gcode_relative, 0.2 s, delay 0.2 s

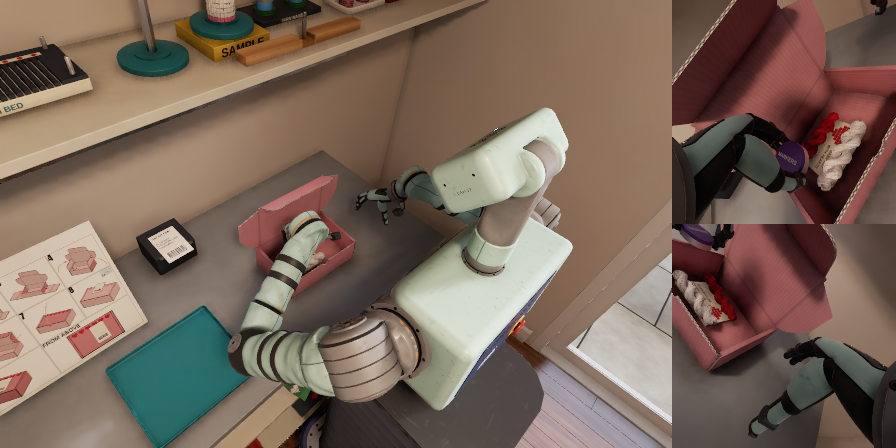R 408 -249 132, 0 0 -100, 98 21 0, 81, tips 13 -11 103, 18 89 104, 3 90 105. L 451 15 130, -1 1 -100, -96 26 1, 38, tips 12 -12 105, 18 -63 105, 3 -63 105. Base. Camera -92 491 1017, 44 -52 -73, -68 -73 10

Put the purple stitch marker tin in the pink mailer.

T2 G91 G1 X5.4 Y-53.2 Z-3.3 A0.0 B-0.1 C2.3 S23.2
